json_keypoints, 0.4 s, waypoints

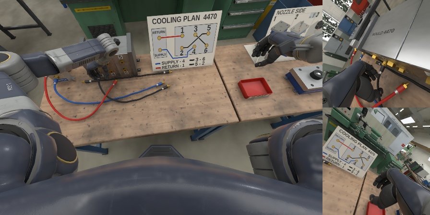R 440 -357 1184, 21 0 -98, 98 -1 21, 26, tips 15 27 124, 21 67 125, 4 68 126, -12 68 121, -28 70 109. L 536 332 967, -17 5 -98, -33 -94 0, 30, tips 15 -24 124, 21 -69 125, 4 -69 126, -13 -70 122, -28 -71 109. Base. Head 0 66. Camera 93 0 1520, 41 0 -91, 0 -100 0
{"right": {"points": [414.6, -357.2, 1300.9, 417.4, -356.9, 1178.7, 462.2, -357.2, 1188.3], "thumb": [15.2, 26.5, 124.3], "index": [20.9, 67.1, 125.4], "middle": [4.1, 67.6, 125.6], "ring": [-12.1, 68.0, 121.4], "little": [-27.8, 69.7, 109.4]}, "left": {"points": [556.6, 325.0, 1084.7, 527.8, 308.2, 966.8, 544.1, 355.0, 966.6], "thumb": [14.8, -24.2, 124.4], "index": [21.1, -68.8, 125.4], "middle": [4.1, -68.8, 125.5], "ring": [-12.7, -69.8, 121.7], "little": [-27.6, -71.4, 109.2]}, "base": [0.0, 0.0, 0.000], "head": [0.000, 1.150]}

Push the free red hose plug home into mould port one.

{"right": {"points": [414.8, -357.6, 1300.8, 417.3, -357.2, 1178.6, 462.5, -357.5, 1188.3], "thumb": [15.2, 26.6, 124.9], "index": [20.9, 67.1, 125.8], "ring": [-12.1, 68.1, 121.4], "little": [-27.8, 69.0, 109.4]}, "left": {"points": [562.5, 281.6, 1051.0, 519.3, 282.8, 936.3, 550.1, 322.7, 936.2], "thumb": [14.7, -23.6, 124.8], "index": [21.2, -68.8, 125.3], "middle": [4.1, -68.9, 125.5], "ring": [-12.7, -69.0, 121.7], "little": [-27.0, -71.7, 109.5]}}
